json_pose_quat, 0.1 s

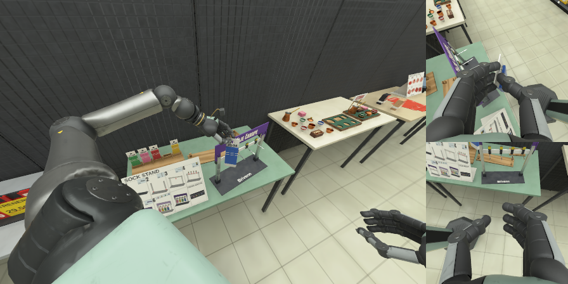R 473 -187 480, 31 65 -69, 94 -33 11, 21, tips 0 -20 145, 23 18 147, 0 18 146, -23 18 147. L 545 295 484, 47 -60 -65, -83 -55 -9, 0, tips 0 8 144, 23 -3 145, 0 -7 146, -23 -6 146. Base. Head 38 41. Camera 121 53 890, 60 46 -66, 61 -79 0
{"right": {"position": [0.473, -0.187, 0.480], "rotation": [0.185, -0.739, -0.548, -0.346], "gripper": 0.021, "thumb": [0.000, -0.020, 0.145], "index": [0.023, 0.018, 0.147], "middle": [0.000, 0.018, 0.146], "ring": [-0.023, 0.018, 0.147]}, "left": {"position": [0.545, 0.295, 0.484], "rotation": [0.159, 0.792, -0.444, 0.387], "gripper": 0.000, "thumb": [0.000, 0.008, 0.144], "index": [0.023, -0.003, 0.145], "middle": [0.000, -0.007, 0.146], "ring": [-0.023, -0.006, 0.146]}, "base": [0.000, 0.000, 0.000], "head": [0.659, 0.715]}

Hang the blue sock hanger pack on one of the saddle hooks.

{"right": {"position": [0.472, -0.188, 0.480], "rotation": [0.186, -0.738, -0.548, -0.347], "index": [0.023, 0.019, 0.147], "middle": [0.000, 0.019, 0.147], "ring": [-0.023, 0.019, 0.147]}, "left": {"position": [0.594, 0.285, 0.470], "rotation": [0.136, 0.801, -0.431, 0.391], "thumb": [0.000, 0.002, 0.142], "index": [0.023, -0.001, 0.144], "middle": [0.000, 0.000, 0.143], "ring": [-0.023, -0.003, 0.144]}, "head": [0.656, 0.716]}
